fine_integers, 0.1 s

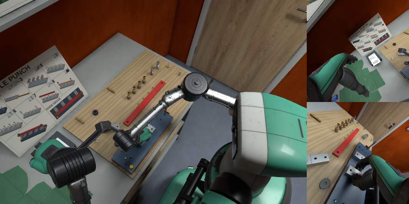R 450 52 904, 1 0 -100, -2 -100 0, 26, tips 16 26 124, 23 66 125, 6 66 125, -10 43 56, -22 42 51. L 491 339 1221, 0 0 -100, -100 0 0, 96, tips 15 12 123, 21 -106 124, 4 -106 125, -13 -107 122, -28 -104 102. Base. Camera 228 393 1813, 25 -50 -83, -83 -55 8
44975,5176,90449,31374,-392,126,2553,1556,2590,12441,2347,6637,12542,629,6649,12517,-1021,4303,5590,-2183,4159,5071,49130,33864,122057,22194,-22222,17,9600,1506,1203,12307,2109,-10567,12423,397,-10621,12530,-1254,-10690,12154,-2810,-10439,10221,0,0,0

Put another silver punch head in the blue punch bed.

44969,5173,90500,31376,-393,126,2947,1535,2388,12458,2358,6878,12559,630,6906,12562,-1059,4265,5545,-2142,4156,5066,49117,33849,122076,22194,-22225,23,9600,1506,1203,12307,2109,-10567,12423,397,-10621,12530,-1254,-10690,12154,-2811,-10439,10221,9,8,2
